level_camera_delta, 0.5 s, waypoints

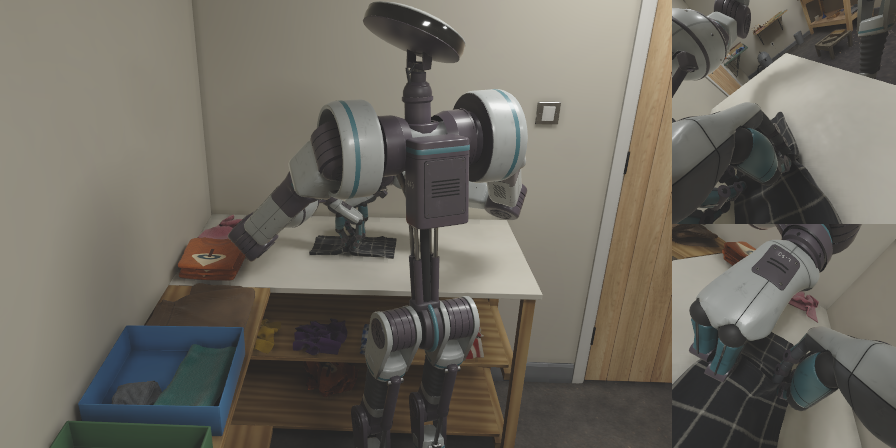R 66 975 2139, 0 100 0, -98 0 17, 0, tips 21 49 152, 36 61 153, 6 64 153. L 46 976 2028, 1 100 -1, -99 1 16, 0, tips 23 -54 150, 29 -72 154, 6 -66 153. Base. Camera 1815, 0 41 91, 100 0 0

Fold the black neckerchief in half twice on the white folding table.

R500440500500499499500t505528488i493482492m501489496 L500440500500500497500t503479491i500520492m500507497 B500500500
